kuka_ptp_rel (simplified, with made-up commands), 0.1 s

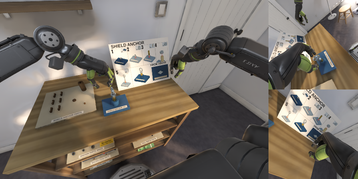R joints 135 85 -116 121 -99 74 -142, 424 -364 191, 1 0 -100, 100 0 1, 9, tips 15 30 124, 15 63 125, 7 44 74, -10 40 66, -21 39 60. L joints 98 28 -80 92 113 -70 -25, 450 -5 202, -1 0 -100, -1 100 0, 34, tips 15 -22 124, 24 -72 126, 6 -71 125, -10 -41 63, -22 -39 58. Torso joints 365. Base. Camera 99 -30 496, 66 -23 -71, -33 -94 0

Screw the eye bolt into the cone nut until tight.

R: PTP_REL {A1 0.00, A2 0.01, A3 0.00, A4 -0.10, A5 0.05, A6 -0.02, A7 -0.11}
L: PTP_REL {A1 0.32, A2 2.09, A3 0.59, A4 1.68, A5 0.71, A6 -0.80, A7 0.01}
L: GRIP(33.8)
L: SET_ring({ring_x 0.1, ring_y -0.1, ring_z 1.6})
